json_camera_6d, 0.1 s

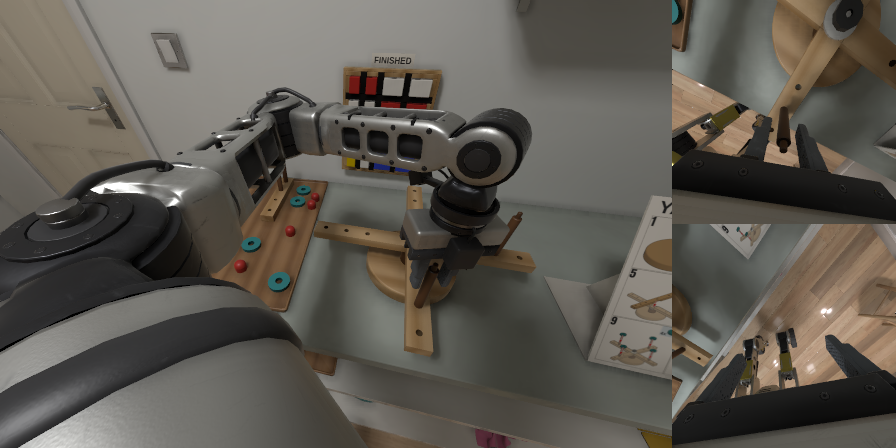R 361 160 129, 0 75 66, 65 50 -57, 110. L 145 84 366, 0 75 66, 100 -5 6, 34. Base. Head 49 41. Camera 474, 0 -75 -66
{"right": {"position": [0.361, 0.160, 0.129], "rotation": [0.757, -0.432, 0.490, 0.653, 0.501, -0.568], "gripper": 0.110}, "left": {"position": [0.145, 0.084, 0.366], "rotation": [-0.076, -0.658, 0.749, 0.997, -0.048, 0.060], "gripper": 0.034}, "base": [0.000, 0.000, 0.000], "head": [0.859, 0.721]}

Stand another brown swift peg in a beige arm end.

{"right": {"position": [0.361, 0.160, 0.129], "rotation": [0.757, -0.432, 0.490, 0.653, 0.501, -0.568], "gripper": 0.110}, "left": {"position": [0.145, 0.083, 0.366], "rotation": [-0.076, -0.658, 0.749, 0.997, -0.049, 0.059], "gripper": 0.034}, "base": [0.000, 0.000, 0.000], "head": [0.859, 0.721]}
